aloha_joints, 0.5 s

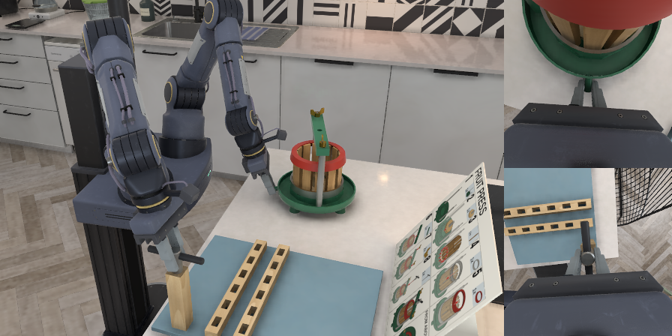R joints 8 8 -52 90 9 59 -56, 324 -575 177, 25 -3 -97, -13 -99 0, 23. L joints -47 47 -1 109 -54 39 101, 403 -55 33, 36 7 -93, 19 -98 1, 13. Torso joints 578. Base. Camera 643 -1261 789, -21 85 -49, 97 23 -1
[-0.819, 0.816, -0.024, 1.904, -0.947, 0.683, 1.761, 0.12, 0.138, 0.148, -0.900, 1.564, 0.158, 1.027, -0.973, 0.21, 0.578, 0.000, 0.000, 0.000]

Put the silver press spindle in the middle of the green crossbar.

[-0.821, 0.817, -0.025, 1.904, -0.947, 0.685, 1.763, 0.00, 0.122, 0.128, -0.899, 1.539, 0.132, 1.063, -0.949, 0.00, 0.578, 0.000, 0.000, 0.000]
